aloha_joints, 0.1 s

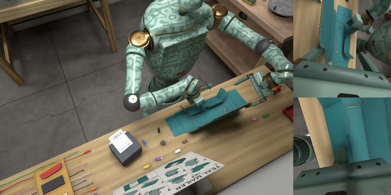R joints 82 35 -88 124 86 -85 25, 414 -37 31, 21 34 -91, 98 -2 22, 0. L joints 87 24 -53 75 152 -132 8, 523 92 202, -27 -49 -83, -96 14 23, 110. Torso joints 301. Base. Camera 814 -539 1027, -49 22 -84, 44 90 -2
[1.513, 0.427, -0.932, 1.302, 2.661, -2.312, 0.147, 1.00, 1.434, 0.605, -1.537, 2.168, 1.504, -1.475, 0.432, 0.00, 0.301, 0.000, 0.000, 0.000]

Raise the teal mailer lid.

[1.576, 0.324, -0.954, 1.221, 2.648, -2.295, 0.166, 1.00, 1.426, 0.602, -1.540, 2.158, 1.501, -1.469, 0.423, 0.00, 0.300, 0.000, 0.000, 0.000]
